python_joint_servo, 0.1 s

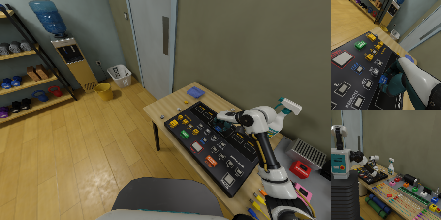R joints 9 35 120 56 -87 -19, 433 -279 113, 1 1 -100, 74 67 1, 12, tips 15 26 124, 15 62 126, 6 45 63, -10 43 56, -22 41 51. Torso joints 399. Base. Camera 68 -5 650, 67 4 -74, 5 -100 -1
arm.servo_j([0.160, 0.618, 2.087, 0.975, -1.516, -0.331])
arm.gripper.move(0.012)
arm.move_thumb(0.015, 0.026, 0.124)
arm.move_index(0.015, 0.062, 0.126)
arm.move_middle(0.006, 0.045, 0.063)
arm.move_ring(-0.010, 0.043, 0.056)
arm.move_little(-0.022, 0.041, 0.051)
torso.move(0.399)
base.move(0.000, 0.000, 0.000)

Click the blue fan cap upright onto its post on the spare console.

arm.servo_j([0.159, 0.621, 2.088, 0.977, -1.516, -0.330])
arm.gripper.move(0.000)
arm.move_thumb(0.016, 0.039, 0.121)
arm.move_index(0.018, 0.051, 0.122)
arm.move_little(-0.021, 0.041, 0.051)
base.move(0.001, 0.001, 0.000)
